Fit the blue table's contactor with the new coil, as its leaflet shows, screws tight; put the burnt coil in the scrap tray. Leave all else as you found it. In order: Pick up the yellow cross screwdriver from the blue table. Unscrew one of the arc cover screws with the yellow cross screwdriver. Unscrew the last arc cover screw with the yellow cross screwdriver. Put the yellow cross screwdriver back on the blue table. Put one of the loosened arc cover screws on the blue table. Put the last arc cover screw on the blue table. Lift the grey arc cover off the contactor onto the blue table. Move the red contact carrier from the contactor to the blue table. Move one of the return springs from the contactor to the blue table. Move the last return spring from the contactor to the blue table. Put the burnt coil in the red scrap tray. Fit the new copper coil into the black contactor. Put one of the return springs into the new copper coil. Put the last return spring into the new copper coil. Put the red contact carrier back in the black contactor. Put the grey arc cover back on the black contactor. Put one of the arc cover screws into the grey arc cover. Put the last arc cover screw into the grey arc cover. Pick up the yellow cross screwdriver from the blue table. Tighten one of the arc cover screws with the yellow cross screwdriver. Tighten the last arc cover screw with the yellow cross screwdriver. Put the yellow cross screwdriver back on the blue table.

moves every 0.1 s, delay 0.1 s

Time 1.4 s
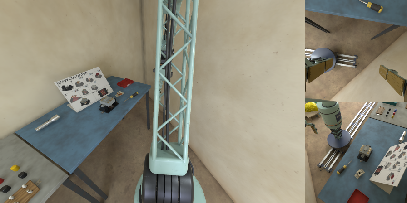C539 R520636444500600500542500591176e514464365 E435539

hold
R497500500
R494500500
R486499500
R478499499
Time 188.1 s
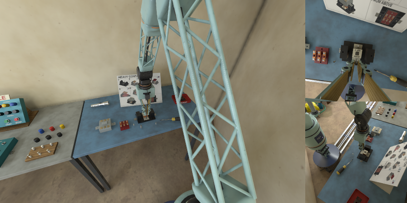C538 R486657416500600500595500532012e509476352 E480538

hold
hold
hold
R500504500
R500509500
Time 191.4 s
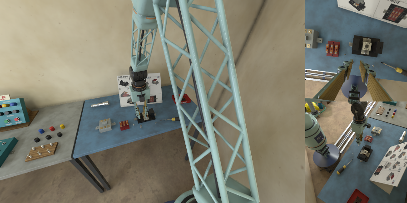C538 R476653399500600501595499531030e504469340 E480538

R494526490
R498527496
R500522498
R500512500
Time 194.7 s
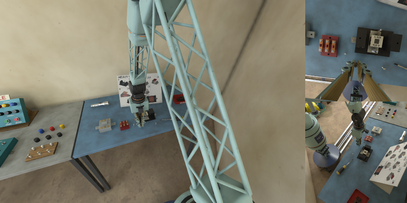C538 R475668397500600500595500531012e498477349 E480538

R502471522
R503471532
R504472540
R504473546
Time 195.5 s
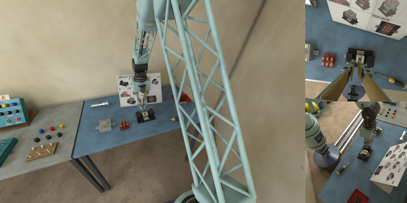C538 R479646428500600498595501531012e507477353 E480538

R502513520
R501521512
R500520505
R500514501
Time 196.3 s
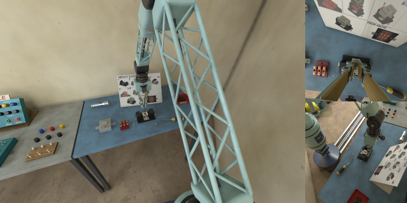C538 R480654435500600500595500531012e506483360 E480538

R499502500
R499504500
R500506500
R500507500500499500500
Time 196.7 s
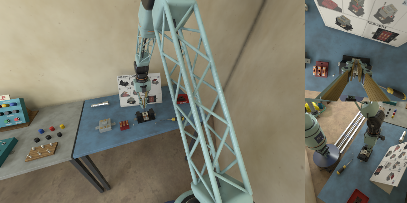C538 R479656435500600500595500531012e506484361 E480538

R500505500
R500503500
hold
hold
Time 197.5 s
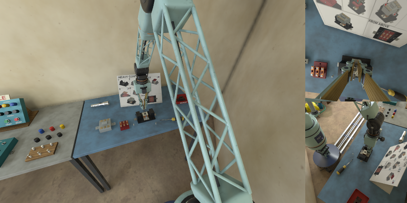C538 R479660435500600500595500532012e505485363 E480538

R500518500
R500518500
R500515500
R500508500
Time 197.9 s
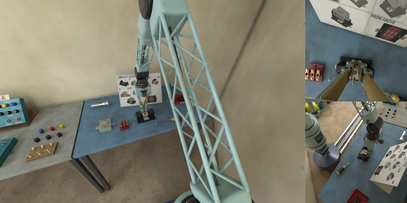C538 R479667435500600500595500532012e504490367 E480538

R500503500
hold
hold
hold
R500500500500500500510
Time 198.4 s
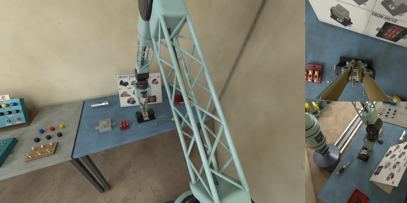C538 R479668435500600500595500532012e504490367 E480538

R500500500500500500508
hold
hold
hold
hold
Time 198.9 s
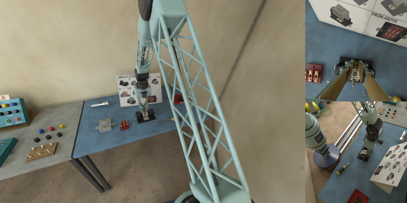C538 R479668435500600500595500532020e504490367 E480538

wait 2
R500495500
R500488500
R499477499500501500500
R498470499500502500540
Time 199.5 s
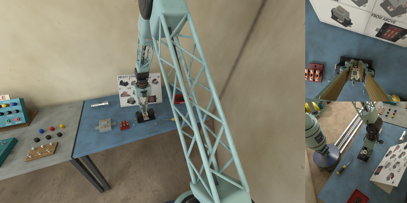C538 R479664435500600500595500531020e505487364 E480538

R494470495500507500540
R489475491500513500540
R483484484499520500540
R478490480499526500540
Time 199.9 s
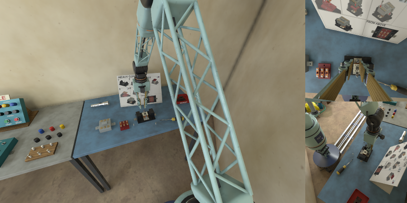C538 R476652432500600501599500517040e504480356 E480538

R473497476499530500540
R472500474499533500540
R471502474499534500540
R471502474499534500540
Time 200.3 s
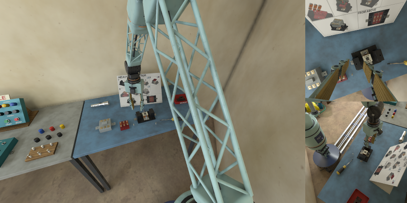C538 R464650422500600501595500469064e497478349 E480538

R471502474499534501535
R471501474499534501500
R472503474499533501500
R473506475499531501500
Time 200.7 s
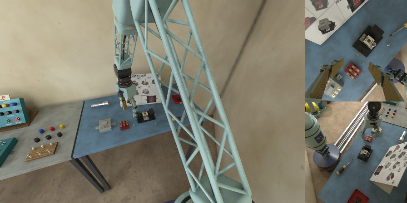C538 R451651410501600501567500425106e489477343 E480538

R477511479499527501500
R483519485499520501500
R489523490499513501500
R495522495499506501500
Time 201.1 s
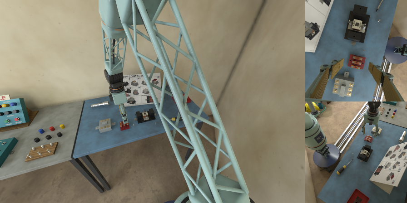C538 R442657402501600500535500406106e481480344 E480538

R498516498500502501500
R499509500
hold
hold
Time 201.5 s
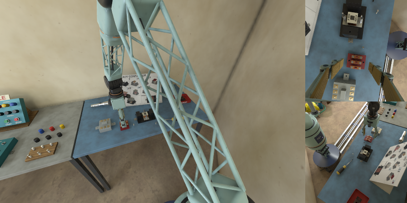C538 R441663401501600500531500405106e480482346 E480538

hold
hold
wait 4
R500503500
R501507500
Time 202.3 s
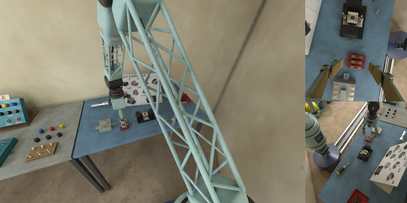C538 R441663401500600500531500405105e480482346 E480538

R500514500
R500519500500499501500
R500521500
R501519500500500500500
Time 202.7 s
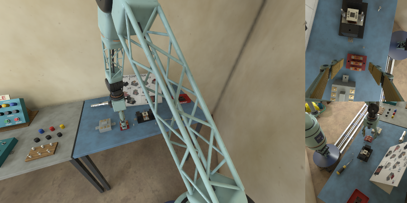C538 R441670401500600500532500405106e477487350 E480538

R500513499
R500508499
R500502500
hold
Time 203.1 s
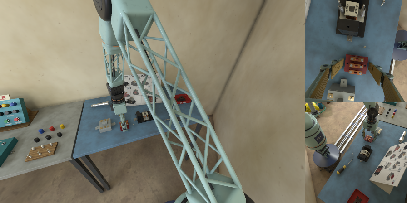C538 R441675401500600500532500405106e476489352 E480538

R500500500
R500500500500500500460
R500500500500500500460
R500500500500500500460
hold
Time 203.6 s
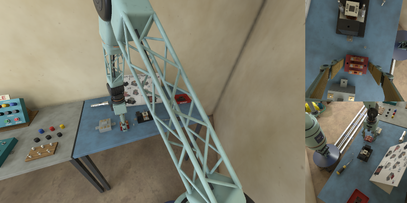C538 R441675401500600500532500405097e476489352 E480538

R500500500500500500460
R500500500500500500490
R500500500500500500490
R500500500500500500490
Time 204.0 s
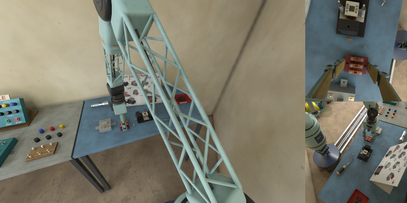C538 R441675401500600500532500405089e476489352 E480538

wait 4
R500495500
R502488501
R507479504
R514472508
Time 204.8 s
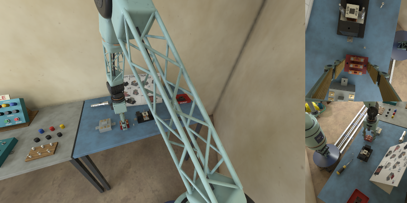C538 R442670402500600500532500405089e478486350 E480538

R524470514
R533471520
R541475526
R547476528
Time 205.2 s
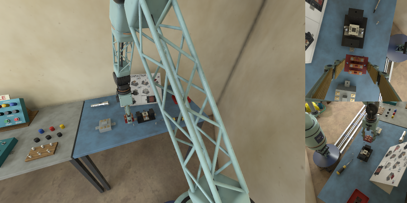C538 R456658410499600500532500405089e491479349 E480538

R548477530
R546480528
R540489524501501498500
R532499519
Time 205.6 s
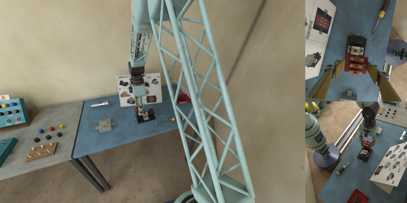C538 R476650422498600499532500405089e505476351 E480538

R521511513
R512520508
R505521504
R501517500
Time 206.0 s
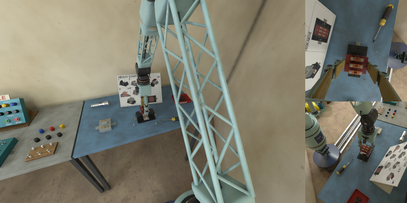C538 R483657426500600499531499405089e507480357 E480538

R499508499
hold
R500499500
hold
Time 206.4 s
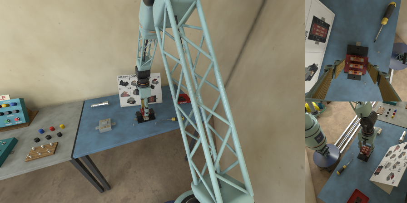C538 R483659426500600500531500405089e506481358 E480538

hold
hold
R500501499
R500503499
R500505500
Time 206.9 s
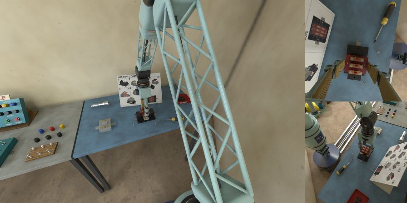C538 R483660426500600500531500405089e506481358 E480538

R500505500
R500505500
R500505500
R500505500
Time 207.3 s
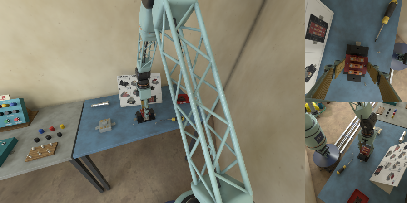C538 R483663426500600500531500405089e506483360 E480538

R500504500
hold
R500501500
hold
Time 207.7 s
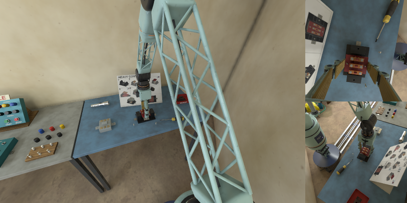C538 R483664426500600500531500405089e506484361 E480538

hold
hold
R500501500500500500517
hold
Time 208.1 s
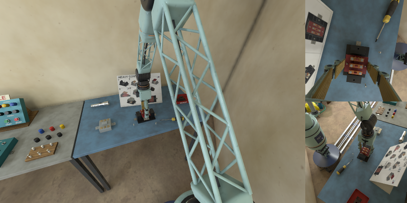C538 R483664426500600500531500405089e505484361 E480538

hold
hold
hold
hold
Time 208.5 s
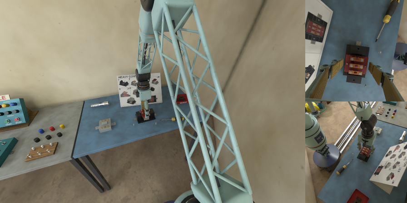C538 R483664426500600500531500405106e505484361 E480538

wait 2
R500495500
R500488500
R499478499
R497471499500500500460
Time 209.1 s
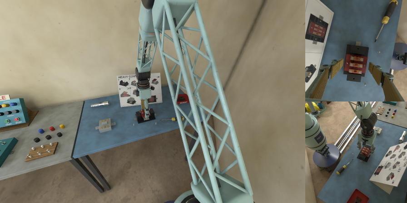C538 R483659425500600500531500405106e506481358 E480538

R492471497500500500460
R483477495500500500460
R472486490499500500460
R462492487499500500460
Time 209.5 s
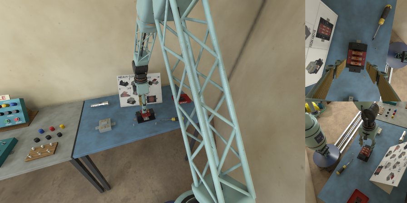C538 R475649423500600501531501405070e504476350 E480538

R452499484499500500469
R445504481
R443507481
R443508480
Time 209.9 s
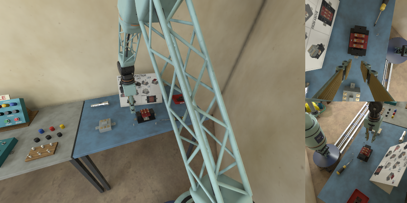C538 R452649416501600500531500405040e491478346 E480538

R443508480
R442507480
R443507480
R442508480
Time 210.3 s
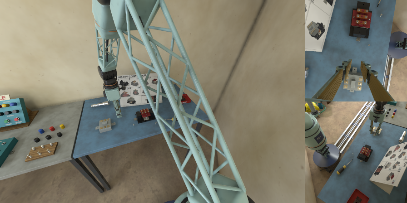C538 R427652407502600500531499405040e475482343 E480538

R443508480
R448508482
R464512488
R482514494
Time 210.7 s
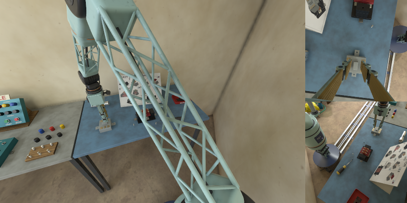C538 R405656400502600500531499405040e462489340 E480538

R495509499
hold
R501500500
hold
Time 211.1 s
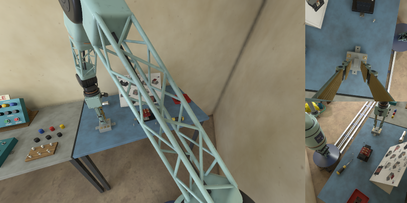C538 R404659399500600500531500405040e461490340 E480538

hold
hold
hold
hold
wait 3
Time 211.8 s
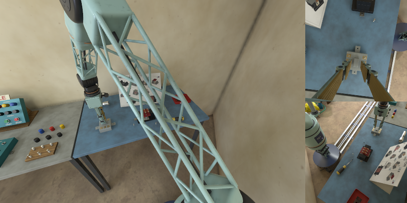C538 R404659399500600500531500405040e461490340 E480538

R500504500
R500509500
R500514500
R500515500
R500511500
